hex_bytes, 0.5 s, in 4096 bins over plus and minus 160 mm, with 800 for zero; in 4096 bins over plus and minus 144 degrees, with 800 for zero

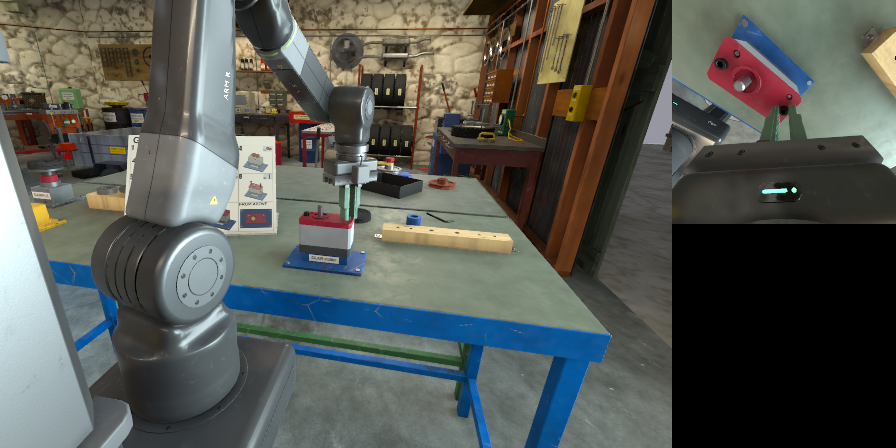R 34 242 702, 0 100 0, 83 1 56, 12. Base. Camera 367, 1 36 93, 100 -2 0

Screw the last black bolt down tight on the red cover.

8058007FD7FD7FEA59FFF800800800
